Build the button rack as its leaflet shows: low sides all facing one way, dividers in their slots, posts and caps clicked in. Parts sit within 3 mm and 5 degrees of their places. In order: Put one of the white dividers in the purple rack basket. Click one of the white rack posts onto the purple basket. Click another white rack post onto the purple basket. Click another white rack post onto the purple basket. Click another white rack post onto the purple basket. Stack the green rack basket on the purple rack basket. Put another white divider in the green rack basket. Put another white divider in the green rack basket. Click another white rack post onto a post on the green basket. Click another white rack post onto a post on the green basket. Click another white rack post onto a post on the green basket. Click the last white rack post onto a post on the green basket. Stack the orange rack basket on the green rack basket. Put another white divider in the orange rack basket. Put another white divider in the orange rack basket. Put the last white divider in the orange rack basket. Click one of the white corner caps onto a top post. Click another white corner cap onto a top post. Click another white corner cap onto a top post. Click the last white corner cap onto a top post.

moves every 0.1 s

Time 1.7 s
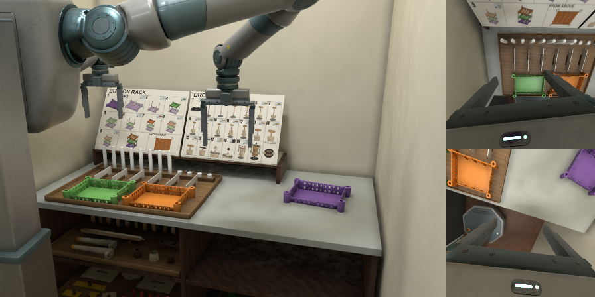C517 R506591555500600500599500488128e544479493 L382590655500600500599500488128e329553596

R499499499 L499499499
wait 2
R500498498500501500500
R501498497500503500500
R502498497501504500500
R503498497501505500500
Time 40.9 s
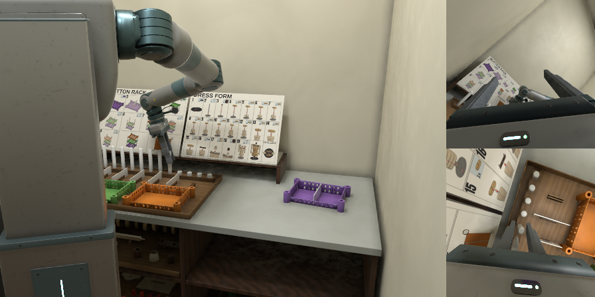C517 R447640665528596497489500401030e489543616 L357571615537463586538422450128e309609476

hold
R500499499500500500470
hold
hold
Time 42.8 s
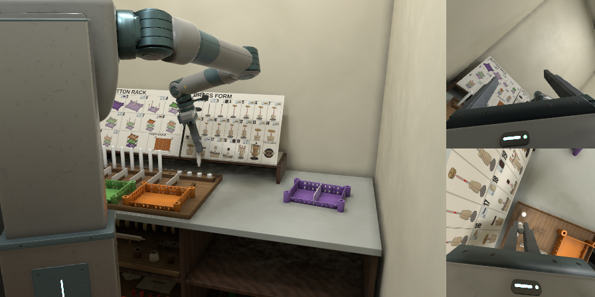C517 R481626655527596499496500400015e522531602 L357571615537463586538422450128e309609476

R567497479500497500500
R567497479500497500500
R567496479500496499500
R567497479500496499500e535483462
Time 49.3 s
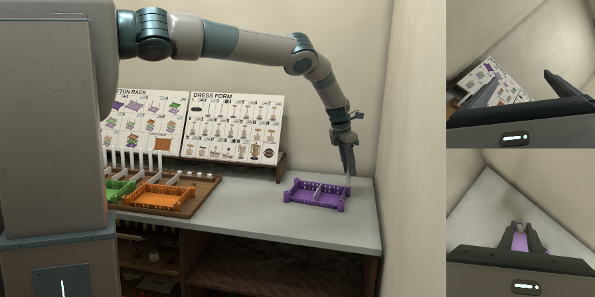C517 R622636615527596506523500403030e556522559 L357571615537463586538422450128e309608476

hold
R498490499
R499481499
R499467499
R496459499
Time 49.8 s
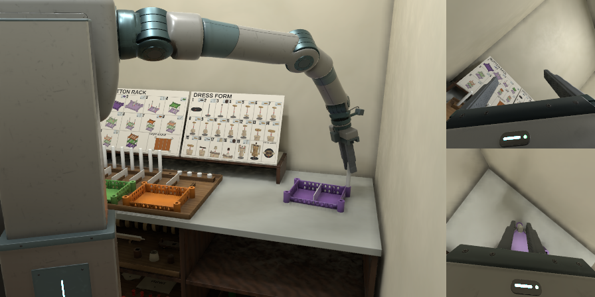C517 R622631615527596506524500403030e558518557 L357571615537463586538422450128e309608476

R482457503500500501500
R466462509500500502500
R449475514500500503500
R438487517500500503500
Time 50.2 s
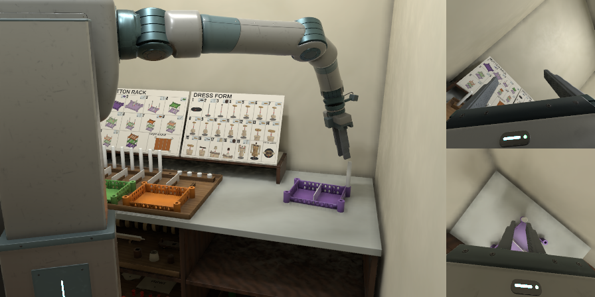C517 R613619618526596506523500403030e561510549 L357571615537463586538422450128e309608476

R432495519500500503500
R430498519499500503500
R430499519499500503500
R430499519499500503500
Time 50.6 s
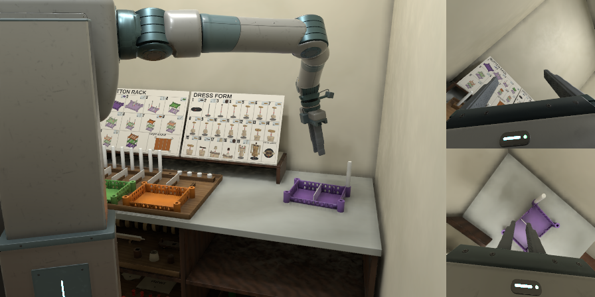C517 R591618624523597506523500403030e561509548 L357571615537463586538422450128e309608476

R430500519499500503500
R430499519500500504500
R429500519499500504500
R430499519499500504500
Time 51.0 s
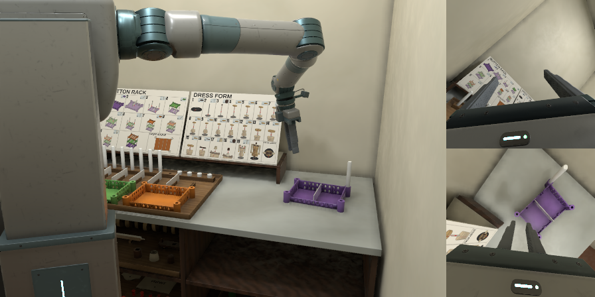C517 R568618630520598505523500403030e560511552 L357571615537463586538422450128e309608476

R429500519
R430499519500500503500e490510528
R429499519500500503500e487509532
R430499519500500504500
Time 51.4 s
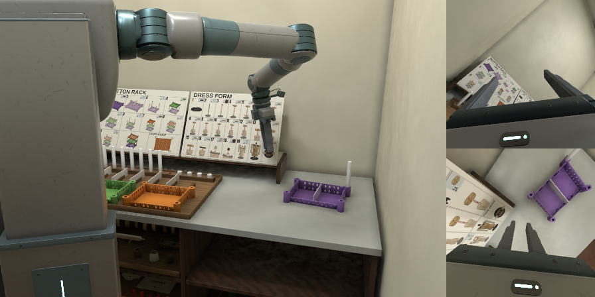C517 R544618637516599504523500403030e556515561 L357571615537463586538422450128e309608476

R430499519499500504500
R430500519
R430499519499500503500
R430499519499499503500
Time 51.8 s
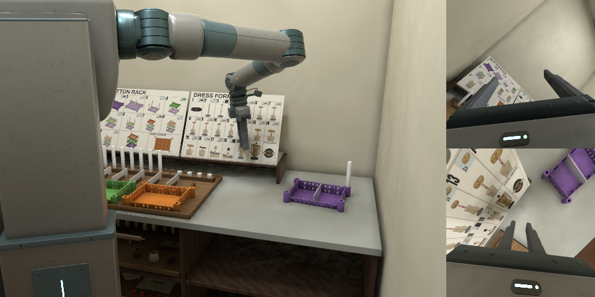C517 R524619643513599503523500403030e550518573 L357571615537463586538422450128e309608476

R430499519499499503500
R430499519500500503500
R430499519500500503500e468510541
R430499519500500503500
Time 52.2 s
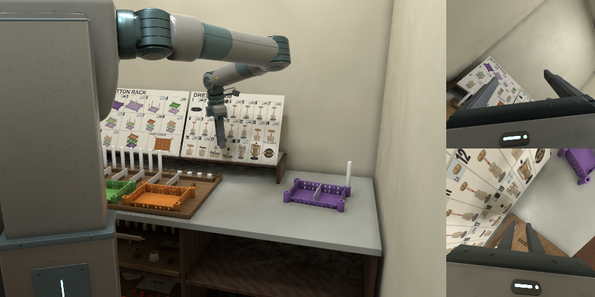C517 R498619650510600502523500403030e541523586 L357571615537463586538422450128e309608476

R430499519499500504500
R429499519
R430499519499500503500
R430499519500500503500
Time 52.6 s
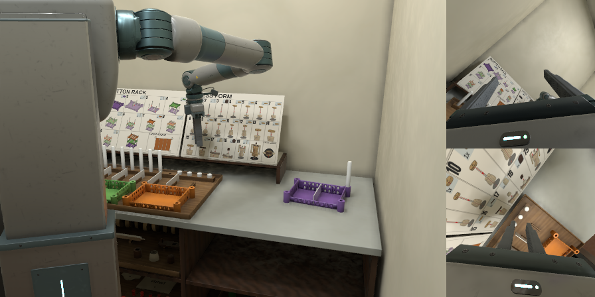C517 R474619657506600501523499403030e528526599 L357571615537463586538422450128e309609476

R430499519500500503500
R430499518500500503500
R434501517500500503500
R440504516500500503500
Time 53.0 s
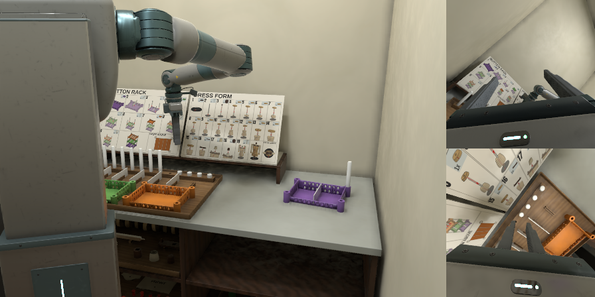C517 R451619663503600500523500403030e512530609 L357571615537463586538422450128e309609476

R450508513
R460510510500500502500
R472509507
R482507504
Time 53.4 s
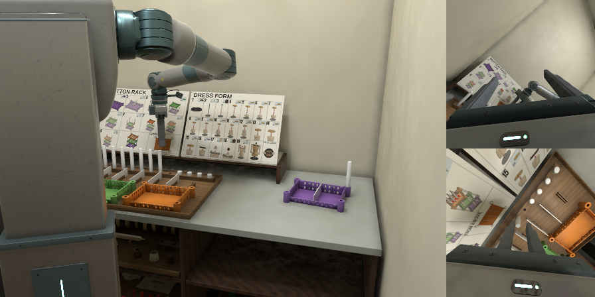C517 R437623667501600499523499403030e500534615 L357571615536463586538422450128e309609476

R490503502
hold
hold
hold
hold
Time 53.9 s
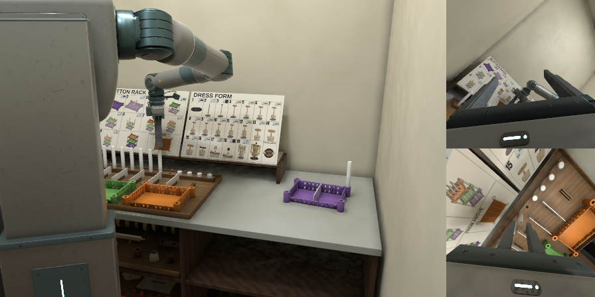C517 R434624668500600500523500403030e498535616 L357571615537463586538422450128e309609476

hold
R501499499
hold
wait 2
R500505499
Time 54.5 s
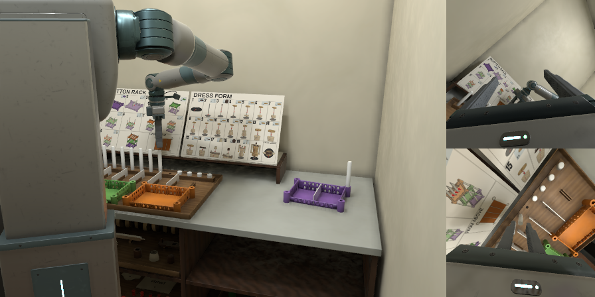C517 R434624668500600500523500403030e498535616 L357571615537463586538422450128e309609476

R500513498e496504500
R500525498
R499533499
R500536499
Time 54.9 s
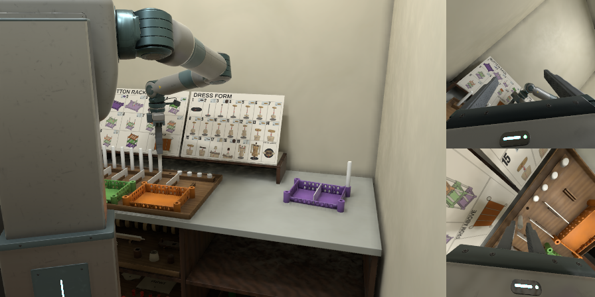C517 R434632668500600500523499403030e496537615 L357571615537463586538422450128e309608476

R500533499
R500523499
R500514499
hold
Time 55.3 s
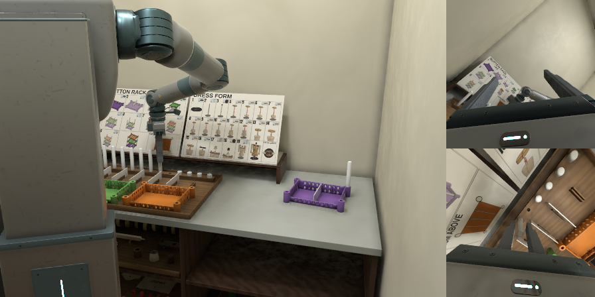C517 R434640668500600500523500403030e494542615 L357571615537463586538422450128e309608476

hold
hold
R500499499500500501470
hold
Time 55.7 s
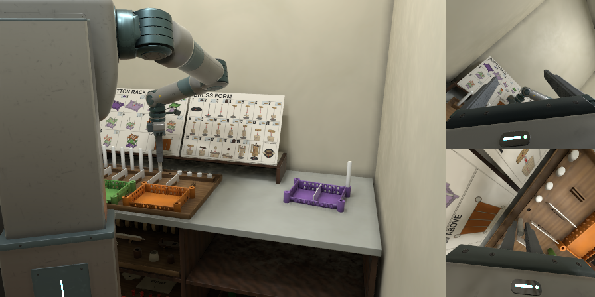C517 R434640668500600500523500403022e494542615 L357571615537463586538422450128e309608476

hold
hold
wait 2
R500491499
R500482499
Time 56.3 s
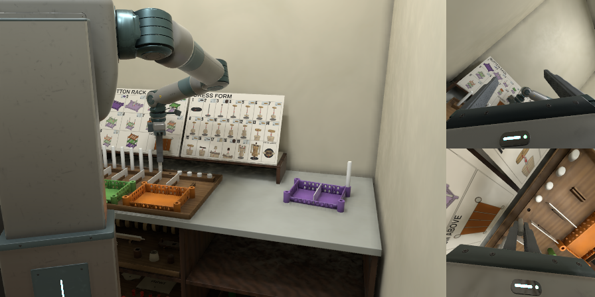C517 R434640668499600500523500403015e494542615 L357571615537463586538422450128e309608476

R500468499
R502459497
R516459490
R533466482
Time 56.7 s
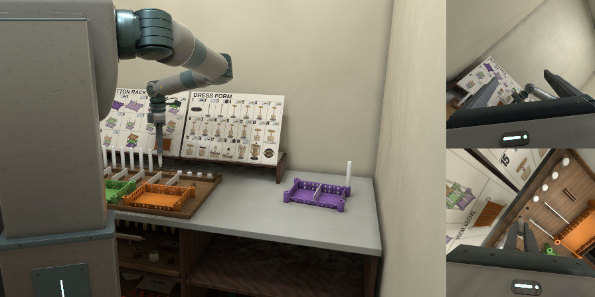C517 R436629667499600500523500403015e499537615 L357571615537463586538422450128e309608476

R549478474
R558489469
R562496467
R562499466
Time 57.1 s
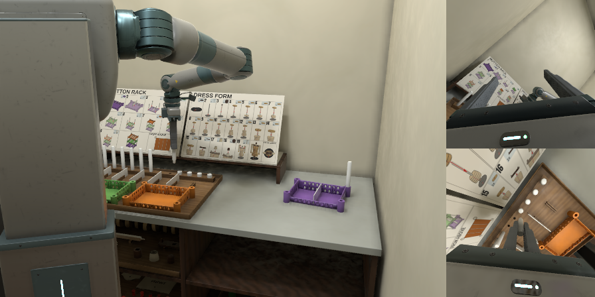C517 R453624658499600500523501403015e517532606 L357571615537463585538422450128e309608476

R562499466
R562498466
R562498466
R562498466e542483458
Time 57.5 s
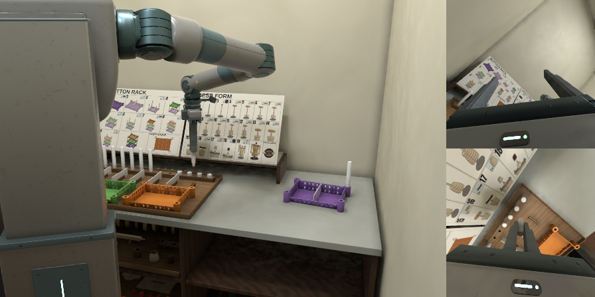C517 R475623648499600500523500403015e534528592 L357571615537463586538422450128e309608476

R562498466
R562498467
R562498467
R562499466
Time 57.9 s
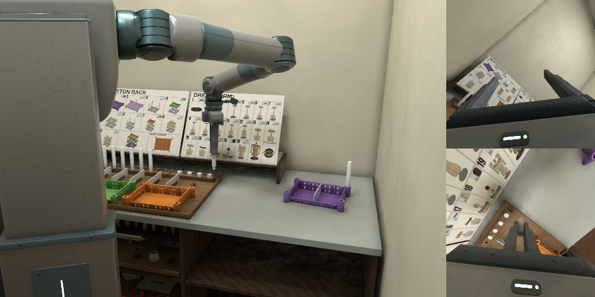C517 R496623637499600500524500403015e547522578 L357571615537463586538422450128e309609476

R562499466
R561498466
R562498466
R562498466
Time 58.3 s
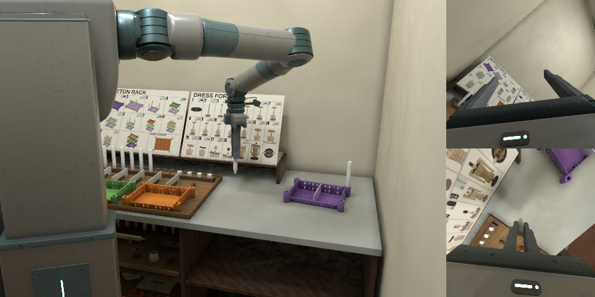C517 R517623626499600500524500403015e556516562 L357571615537463586538422450128e309609476

R562498467
R562498467
R562498467
R563498466
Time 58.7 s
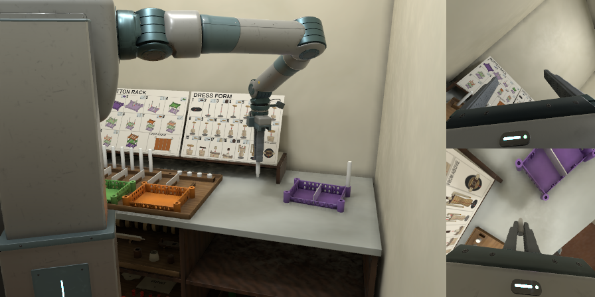C517 R538623616499600500523500403015e561509548 L357571615537463586538422450128e309609476

R562498467
R562498466e507487469
R562498467e504487472
R562498467e503489476
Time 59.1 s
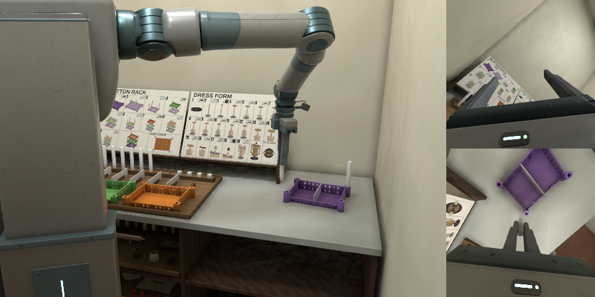C517 R559623605499600500524500403015e563504538 L357571615537463586538422450128e309608476

R563498466e502489479
R563498466e502494482
R562498467
R561499467
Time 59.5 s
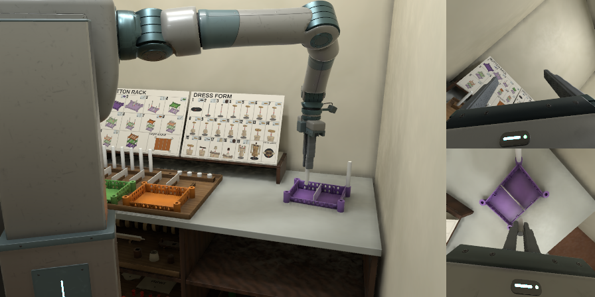C517 R580623595499600500523500403015e564501531 L357571615537463586538422450128e309609477

R558501469
R553504472
R544507476
R535509481
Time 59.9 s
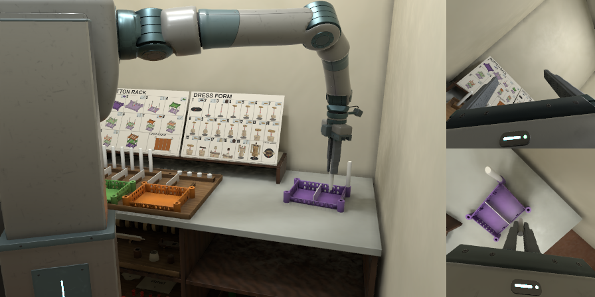C517 R599624585499600500523500403015e564502530 L357571615537463586538422450128e309608476

R525508486
R516506491
hold
R503500497
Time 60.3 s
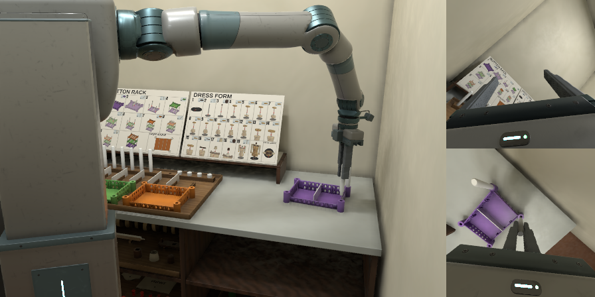C517 R606627582499600500523500403015e564504532 L357571615537463586538422450128e309608476

hold
hold
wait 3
R498499499
hold
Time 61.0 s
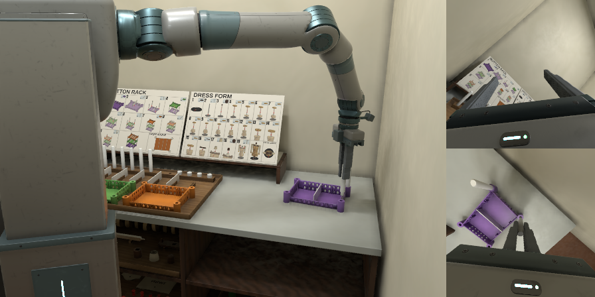C517 R606627582499600500523500403015e564504532 L357571615537463586538422450128e309609476

hold
hold
R498504499
R498510498
R498513499
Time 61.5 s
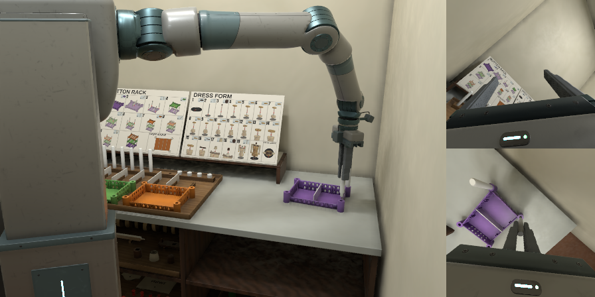C517 R605629582499600500523500403015e564505533 L357571615537463586538422450128e309609476

R499513499
R499513499
R499513499
R499514499
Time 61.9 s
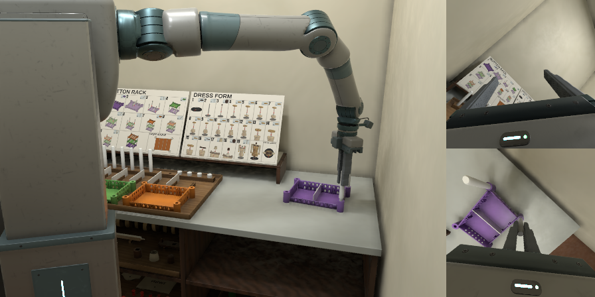C517 R605633582499600500523500403015e564507537 L357571615537463586538422450128e309609477

R499513499
R499511499
R499510499
hold
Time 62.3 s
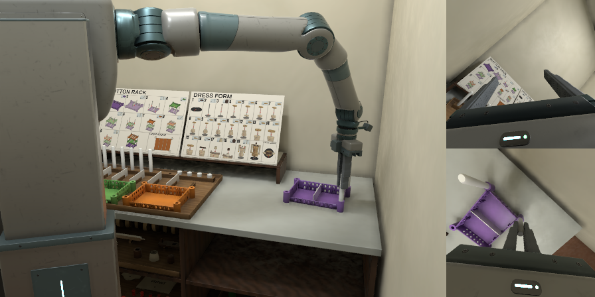C517 R605636582500600500523500403015e563509539 L356571615536463586538422450128e309608476

R500509499
R500502499
R500496499
R499494499
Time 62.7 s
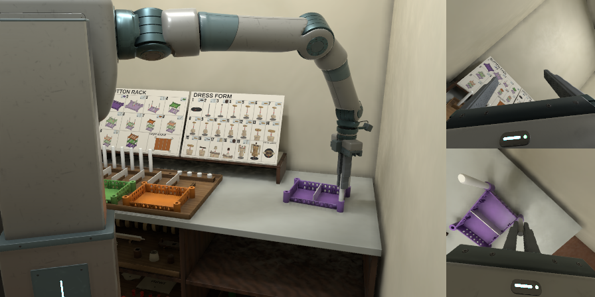C517 R605636582500600500523500403015e563509539 L357571615537463586538422450128e309609477

R499493499
hold
R498494499501500500500
hold
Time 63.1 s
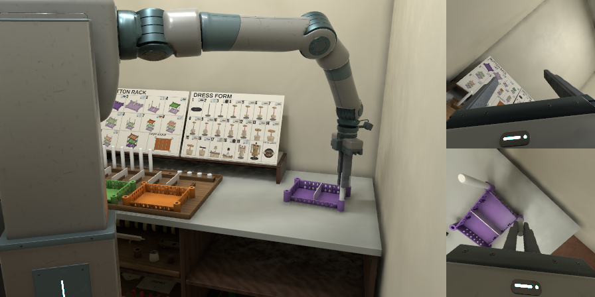C517 R606635582500600499524499403015e563508538 L357571615537463586538422450128e309609477

hold
hold
R499501500
R498503500501500500515
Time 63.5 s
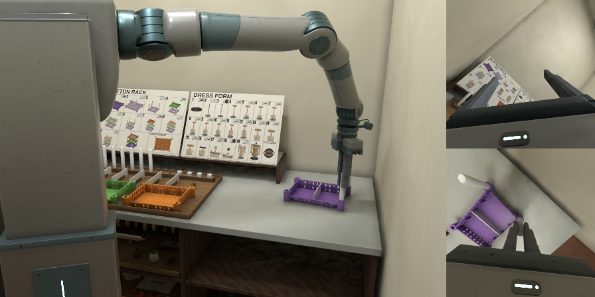C517 R606635582500600500524500403015e563508537 L357571615537463586538422450128e309609476

R498503499
R499501499
hold
hold
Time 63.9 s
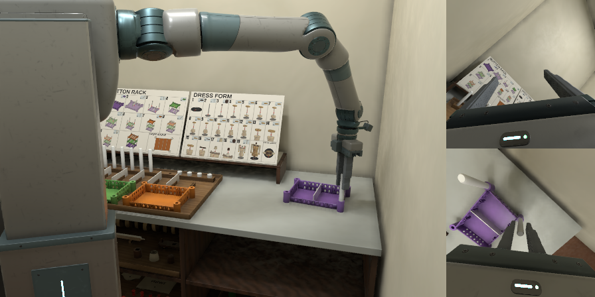C517 R605636582500600500524500403030e563508538 L357571615537463586538422450128e309608476

hold
R499491499
R499481499
R499468498e504489477
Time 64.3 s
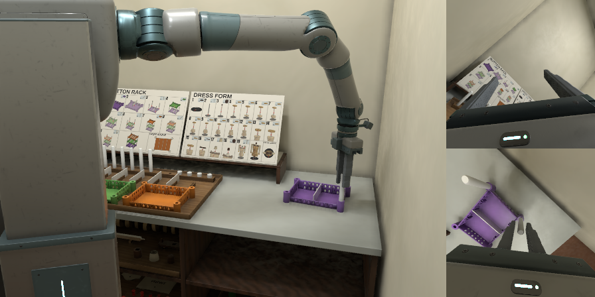C517 R605634582500600500524500403030e564507537 L357571615537463586538422450128e309609476

R496459499
R484457506500499500500
R470462514500498500500
R454475522500497500500
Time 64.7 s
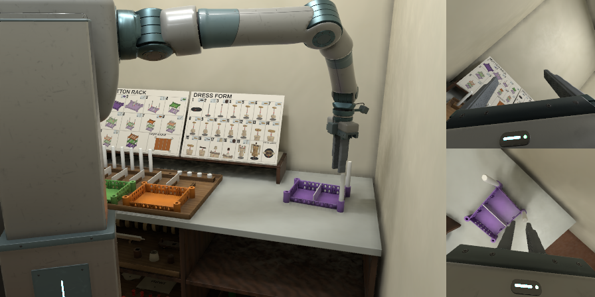C517 R600620584500600500525500403030e564501527 L357571615537463586538422450128e309609476

R444487527500497500500
R438495530500497501500
R436498531500497501500e500504511
R436499531500497501500
